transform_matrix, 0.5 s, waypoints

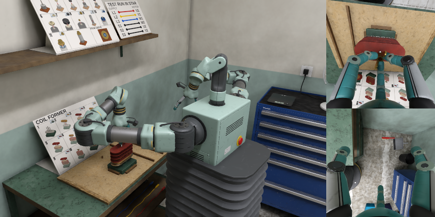R 430 -356 205, 39 -14 -91, -28 -96 2, 142, tips 0 -82 147, 71 41 147, -71 41 147. L 448 166 169, -1 0 -100, -69 72 1, 14, tips 0 14 145, 14 -8 145, -13 -7 145. Camera -520 998 878, 59 -71 -39, -76 -65 1
right matrix: 0.877 -0.281 0.390 0.430 -0.247 -0.959 -0.137 -0.356 0.413 0.024 -0.911 0.205; gripper: 0.142; thumb: 0.000 -0.082 0.147; index: 0.071 0.041 0.147; middle: -0.071 0.041 0.147
left matrix: -0.725 -0.689 -0.008 0.448 -0.689 0.725 0.002 0.166 0.004 0.007 -1.000 0.169; gripper: 0.014; thumb: 0.000 0.014 0.145; index: 0.014 -0.008 0.145; middle: -0.013 -0.007 0.145

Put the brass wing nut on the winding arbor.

right matrix: 0.877 -0.281 0.390 0.430 -0.247 -0.959 -0.137 -0.356 0.412 0.024 -0.911 0.205
left matrix: -0.695 -0.719 -0.004 0.447 -0.719 0.695 -0.002 0.167 0.004 0.001 -1.000 0.159; gripper: 0.001; thumb: 0.000 0.008 0.142; index: 0.003 -0.004 0.140; middle: -0.003 -0.004 0.141
